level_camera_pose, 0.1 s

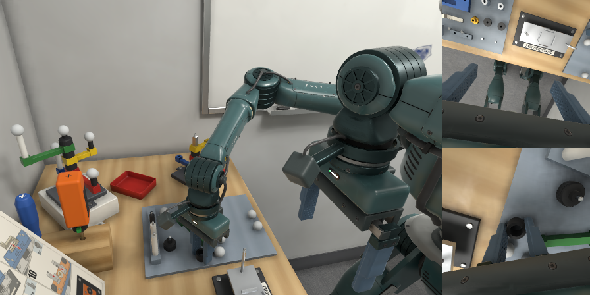R -18 532 487, -1 100 0, -73 0 68, 26. L 155 283 285, 0 100 0, -29 0 96, 110. Base. Camera 555, 2 47 88, 100 -5 0
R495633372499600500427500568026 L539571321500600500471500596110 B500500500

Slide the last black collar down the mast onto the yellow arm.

R495632372500600500427500568000
